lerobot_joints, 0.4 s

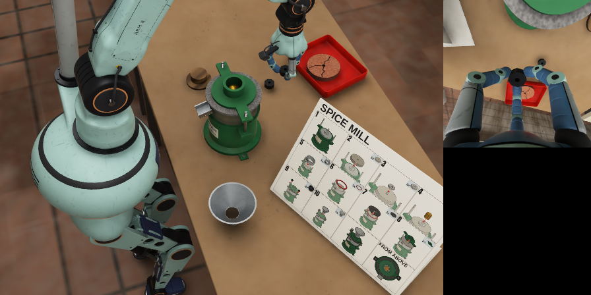R joints -1 18 107 0 46 -79, 451 11 195, 1 0 -100, 16 99 0, 25, tips 0 -20 146, 18 10 146, -18 10 146. Torso joints 269. Base. Camera -63 -894 1275, 20 54 -82, 94 -34 0
{"j1.pos": -1.4, "j2.pos": 17.5, "j3.pos": 107.4, "j4.pos": -0.3, "j5.pos": 46.0, "j6.pos": -79.4, "grip.pos": 18, "thumb_x.pos": 0.0, "thumb_y.pos": -20.4, "thumb_z.pos": 145.9, "index_x.pos": 18.2, "index_y.pos": 10.3, "index_z.pos": 146.0, "middle_x.pos": -18.0, "middle_y.pos": 10.1, "middle_z.pos": 145.7, "t1.pos": 269.3, "forward.pos": 0.0, "left.pos": 0.0, "turn_left.pos": 0.0}

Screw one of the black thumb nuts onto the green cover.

{"j1.pos": 2.4, "j2.pos": 9.3, "j3.pos": 113.4, "j4.pos": 0.5, "j5.pos": 48.7, "j6.pos": -100.2, "grip.pos": 7, "thumb_x.pos": 0.0, "thumb_y.pos": -11.2, "thumb_z.pos": 142.0, "index_x.pos": 4.4, "index_y.pos": 3.1, "index_z.pos": 139.2, "middle_x.pos": -4.8, "middle_y.pos": 3.2, "middle_z.pos": 139.1, "t1.pos": 269.3, "forward.pos": -0.2, "left.pos": 0.1, "turn_left.pos": 0.0}
